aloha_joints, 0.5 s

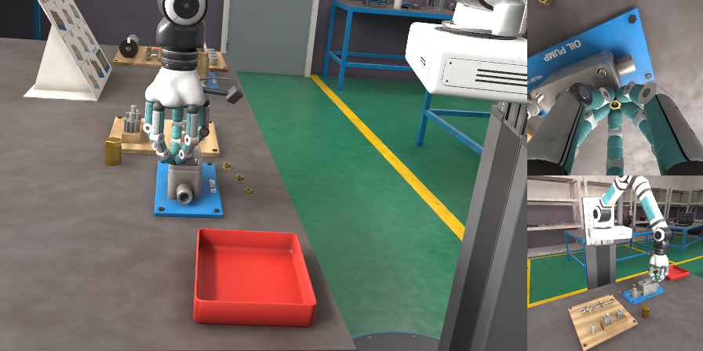R joints -22 45 100 0 35 -6, 566 203 91, 0 0 -100, 89 46 0, 14, tips 0 -15 147, 15 -5 146, 9 12 146, -9 12 146, -14 -3 146. Torso joints 715. Camera 346 1198 441, 6 -94 -35, -99 -10 9
[-0.381, 0.780, 1.744, -0.004, 0.612, -0.098, 0.09, 0.000, -0.015, 0.147, 0.015, -0.005, 0.146, 0.009, 0.012, 0.146, -0.009, 0.012, 0.146, -0.014, -0.003, 0.146, 0.715]

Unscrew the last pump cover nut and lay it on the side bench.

[-0.381, 0.780, 1.744, -0.003, 0.611, -0.097, 0.00, 0.000, -0.008, 0.144, 0.007, -0.002, 0.143, 0.004, 0.005, 0.143, -0.004, 0.005, 0.143, -0.006, -0.002, 0.142, 0.715]
